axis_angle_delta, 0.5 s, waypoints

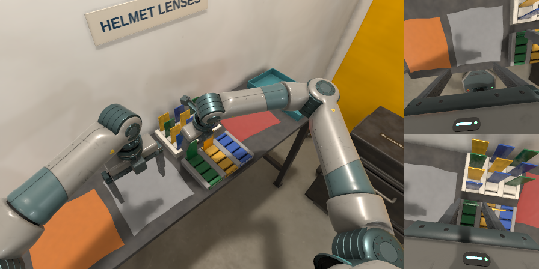R 652 -203 116, 34 0 -94, 0 -100 0, 65. L 577 41 188, 0 0 -100, 0 -100 0, 128. Base. Camera 195 137 829, 50 -42 -76, -64 -77 1

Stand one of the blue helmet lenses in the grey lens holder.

right position: 4.7 0.0 4.0; rotation: 0.19 0.13 -0.97 0.5
base: 0.0 0.0 0.0
